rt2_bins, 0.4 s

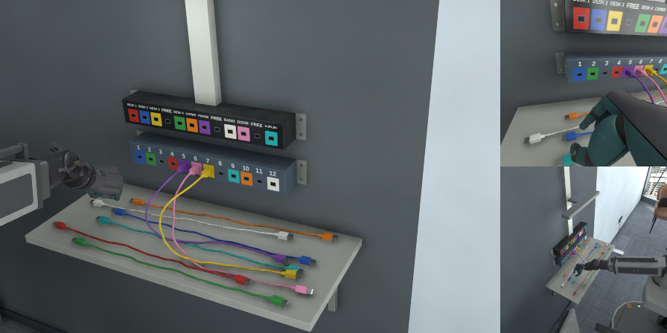R 675 182 102, 28 49 -83, 86 -50 -1, 9, tips 15 27 122, 15 67 123, 6 36 87, -8 31 78, -18 32 70. Base. Camera -254 -810 820, 76 45 -46, 49 -87 -5

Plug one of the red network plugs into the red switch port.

0 100 158 104 131 126 186 231 128 128 128 128 128 128 128 128 128 128 128 128 128 128 128 128 128 128
